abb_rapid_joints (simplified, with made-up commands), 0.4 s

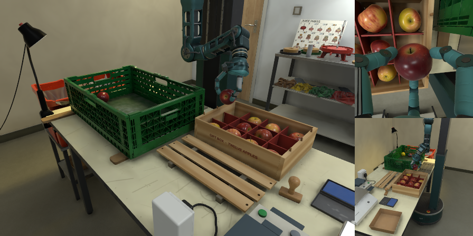R joints -95 -7 126 -29 -92 -158, 130 266 184, 16 -15 -98, -50 -87 5, 63, tips 0 -40 152, 33 19 152, -36 21 152. Torso joints 765. Base. Camera 893 797 532, -59 -67 -45, -75 67 0
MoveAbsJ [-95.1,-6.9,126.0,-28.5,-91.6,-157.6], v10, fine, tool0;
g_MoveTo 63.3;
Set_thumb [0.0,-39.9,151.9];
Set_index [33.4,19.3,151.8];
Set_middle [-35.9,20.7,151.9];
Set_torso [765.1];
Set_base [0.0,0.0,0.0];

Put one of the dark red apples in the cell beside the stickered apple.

MoveAbsJ [-95.1,-7.7,123.9,-27.9,-88.7,-156.3], v40, fine, tool0;
g_MoveTo 48.4;
Set_thumb [0.0,-25.0,148.0];
Set_index [14.4,8.9,145.3];
Set_middle [-14.8,11.7,145.9];
Set_base [-0.1,0.0,0.0];
